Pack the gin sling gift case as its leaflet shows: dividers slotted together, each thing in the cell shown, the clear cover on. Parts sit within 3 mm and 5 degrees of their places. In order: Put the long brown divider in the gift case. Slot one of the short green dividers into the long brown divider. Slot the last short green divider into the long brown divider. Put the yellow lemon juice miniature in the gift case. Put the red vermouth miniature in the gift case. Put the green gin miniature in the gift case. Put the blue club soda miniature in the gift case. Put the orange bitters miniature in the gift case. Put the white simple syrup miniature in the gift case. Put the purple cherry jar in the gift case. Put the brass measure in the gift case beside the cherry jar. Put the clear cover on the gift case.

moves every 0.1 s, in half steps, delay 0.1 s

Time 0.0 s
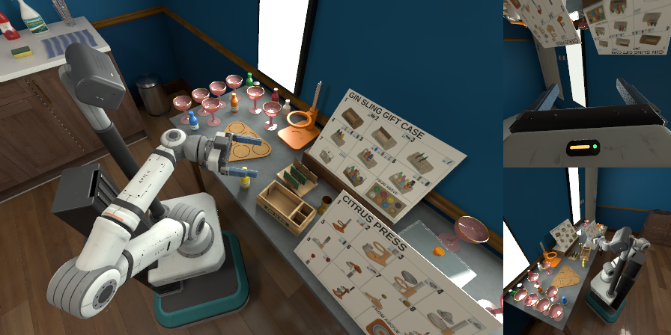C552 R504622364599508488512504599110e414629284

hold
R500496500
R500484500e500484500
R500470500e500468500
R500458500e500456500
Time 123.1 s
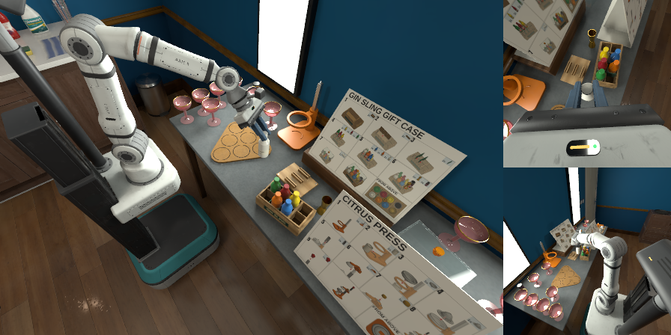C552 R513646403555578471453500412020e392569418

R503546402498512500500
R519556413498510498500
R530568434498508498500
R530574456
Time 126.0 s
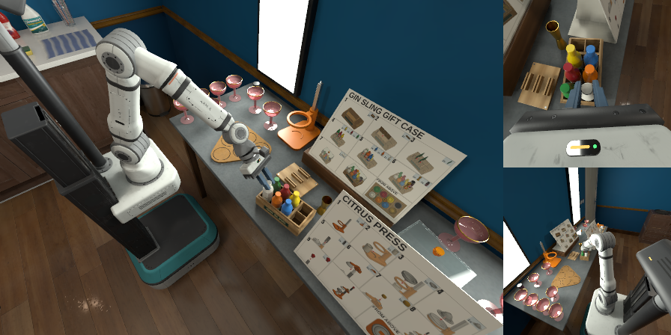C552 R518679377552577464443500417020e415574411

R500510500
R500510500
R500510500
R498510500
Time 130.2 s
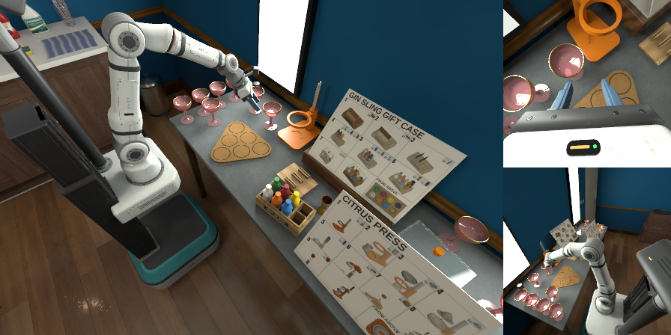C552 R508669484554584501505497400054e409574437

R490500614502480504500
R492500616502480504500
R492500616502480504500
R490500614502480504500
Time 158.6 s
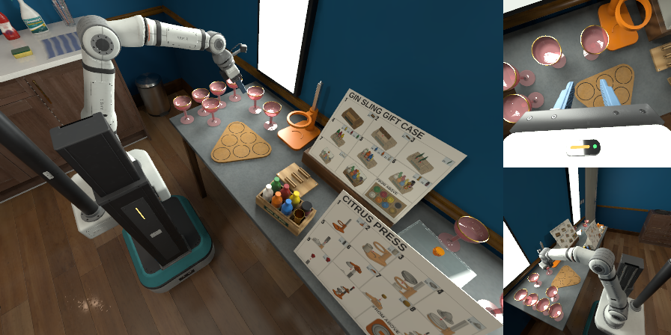C552 R490654492542590509538492408048e389576438

R498498500 B502480527
B502480520
hold
R498498500 B499479509
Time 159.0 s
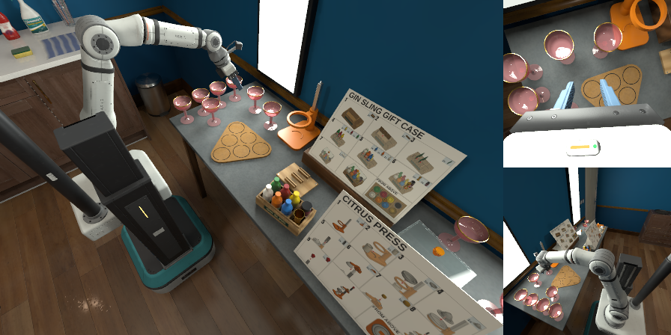C552 R485654498542590511543492410048e387576439

B493479507
B488479501
B483480491
B478480485
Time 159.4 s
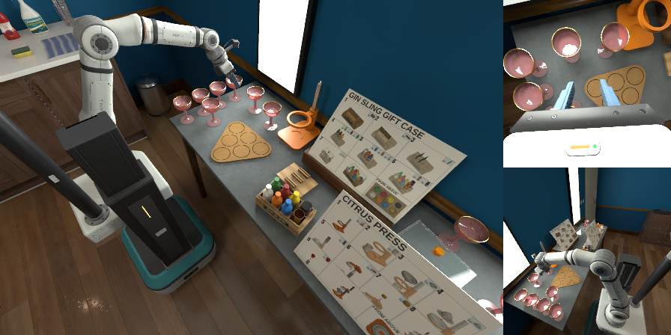C552 R483654501541590513546492412048e388576438

R502500498 B474481483
B470481483
B466482483
B463482483
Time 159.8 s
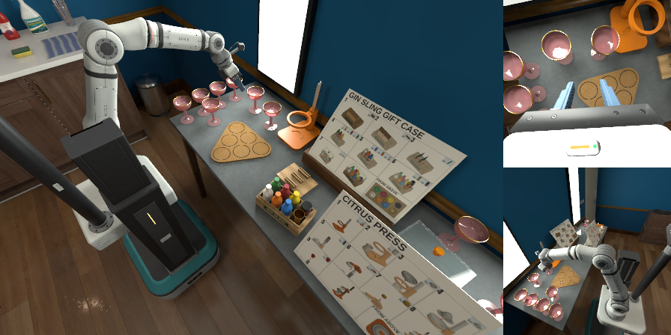C552 R489654494541590513547492412048e394576430

B459483482
B455483482
B452484482
B449485483
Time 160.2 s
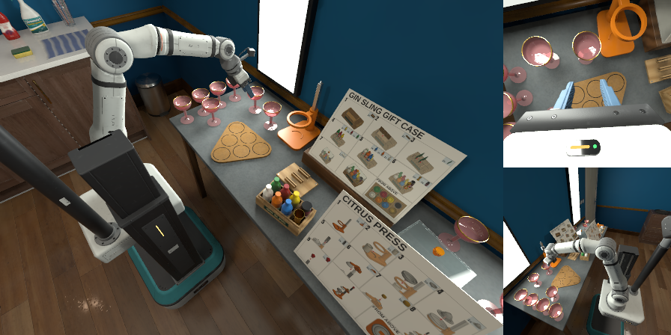C552 R500654481541590513547492412048e405576417

B447485483
R500500498 B445486483
B443487482
B441488482
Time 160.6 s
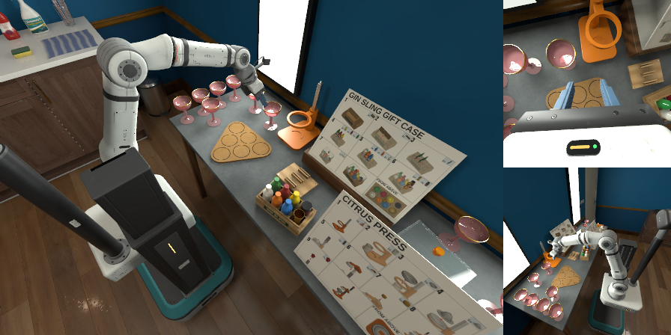C552 R514654465541590513547492412048e419576401

R500500500 B440488483
B440489483
B440490482
B439491482
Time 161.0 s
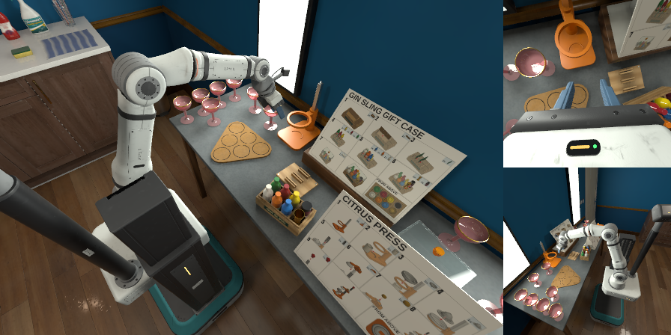C552 R529654446541590514547492412048e435576382

B440491482
B441492483
B441493482
B442494482
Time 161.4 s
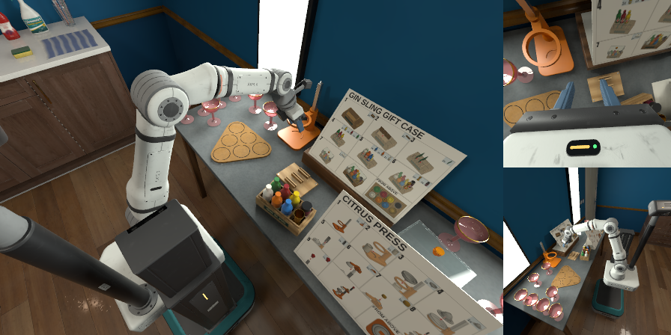C552 R546654428541590514548492412048e451576363

B445494482
B447495482
B449496483
B451496483
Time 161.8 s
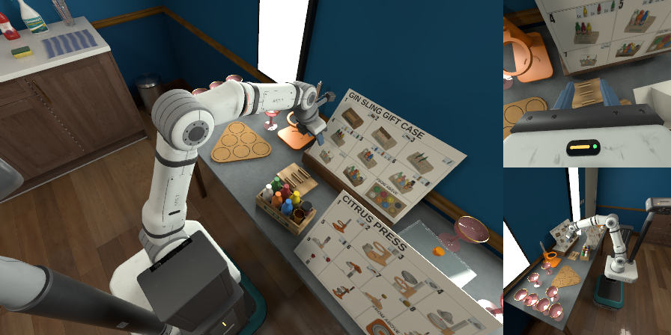C552 R561654410541590514548492412048e467576346

B454497483
B458497483
B462498483
B465498484
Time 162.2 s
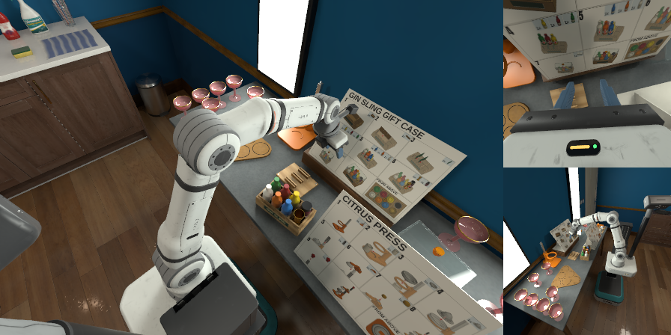C552 R574654395541590514548492412048e479576331

B468498484
B473499484
B477499484
B481499485
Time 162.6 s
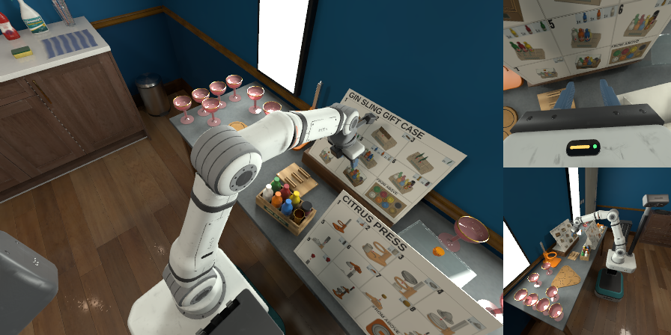C552 R583654385541590514547492412048e488576321

B486499485
B491500486
B495500488
hold
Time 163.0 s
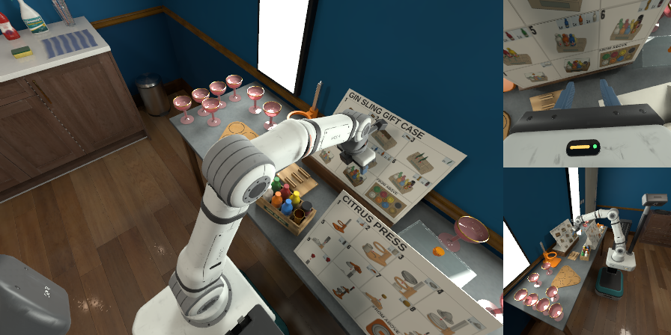C552 R588654379541590513547492412048e493576316

hold
hold
hold
hold
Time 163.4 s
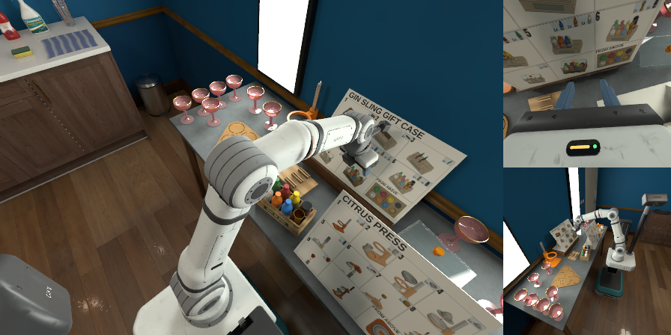C552 R589654378541590513546492411048e494576316

R517500483500506498500 B500500500
R536500464502512498500
R555500443504518498500
R568498432504522496500
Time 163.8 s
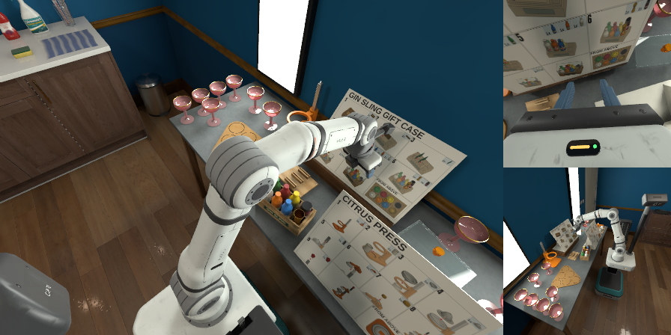C552 R593654375543590511542492410048e495576315

R576498424502524494500
R578498420502526494500
R578500420504526494500
R578498420504526494500
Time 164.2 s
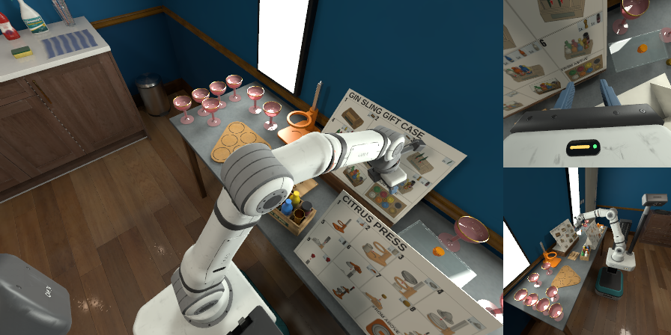C552 R608654359547588506526493404048e501578312

R578504420504526494500
R578508420502526494500
R574520422502526494500
R572532424502526494500
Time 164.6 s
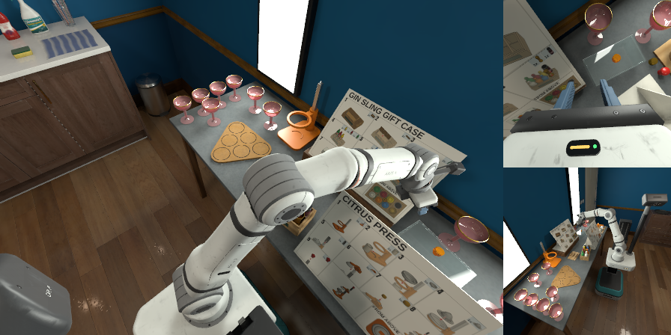C552 R625655342550586500507496400048e510582310

R570544428504524494500
R568552432504522494500
R559558439502520496500
R551560449502518496500
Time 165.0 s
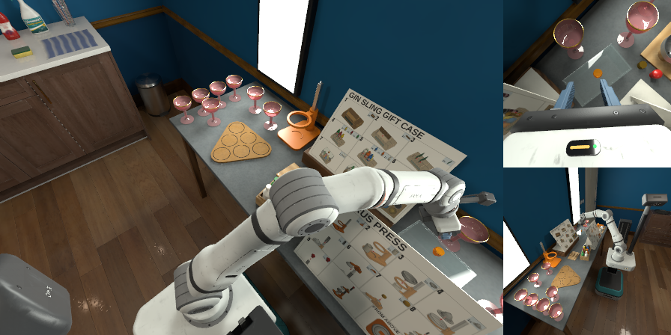C552 R639664326553585493489499401048e521588307

R534552466
R517542485500504498500
R504522496
hold
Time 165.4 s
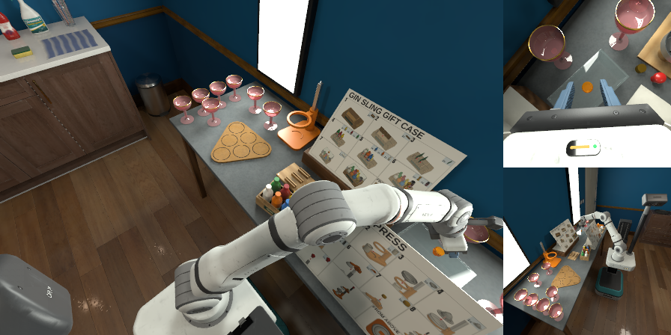C552 R647675318553584490481500402048e529595306

hold
hold
R502518502500502500500
R504536502500504500500
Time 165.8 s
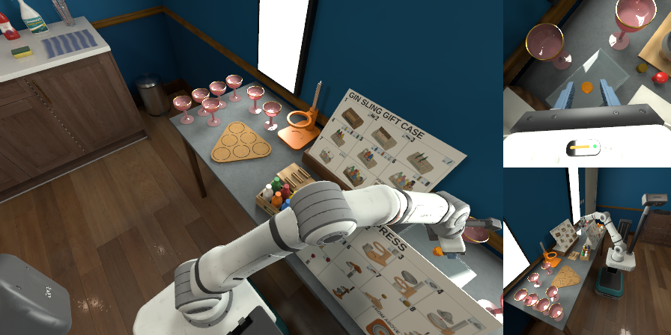C552 R647676318553584490481500402048e530595306

R504548502
R504546500
R504540498
R504532498
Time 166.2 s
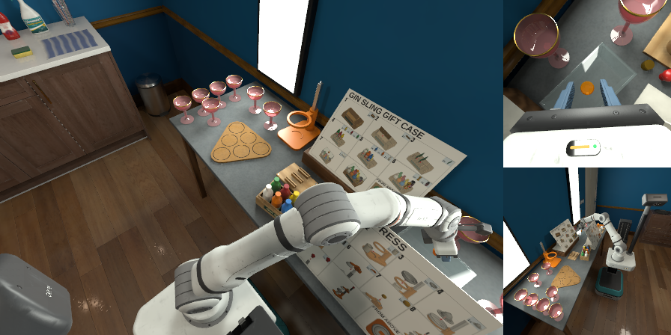C552 R648684319553584489479500402048e533598307

R502518500
R500506500
hold
R500500500500500500460
